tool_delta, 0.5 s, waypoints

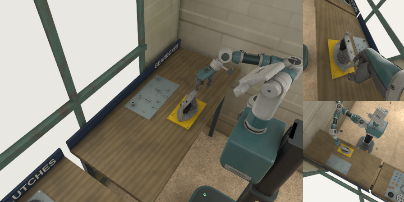R 297 949 993, 0 100 0, -96 0 -27, 28, tips 15 18 124, 15 78 126, 6 44 74, -10 40 66, -21 39 59. Base. Camera 1091, 0 73 68, 100 0 0

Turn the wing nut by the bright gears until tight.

R500500478500500499510t500500500i497518499m500500500r500500500l501500499 B500500501
